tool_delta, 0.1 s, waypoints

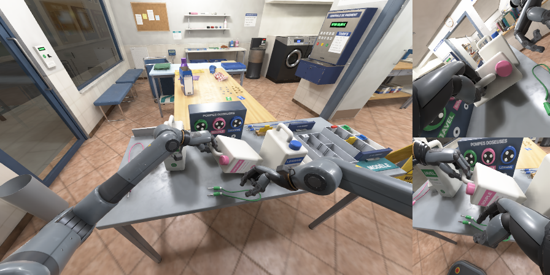R 144 453 265, -61 77 -21, -3 24 97, 14, tips 16 25 123, 25 67 125, 6 44 75, -13 40 67. L 24 435 437, 41 90 16, -83 44 -34, 0, tips 17 -46 121, 24 -56 124, 6 -48 122, -14 -43 56. Base. Camera 1459, 0 64 77, 100 0 0

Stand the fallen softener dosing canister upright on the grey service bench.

R502498500499500501499t501500501i500500500m500500500r500500500 L491466461502502506501t506468480i498522489m500514491r500500500 B500500500
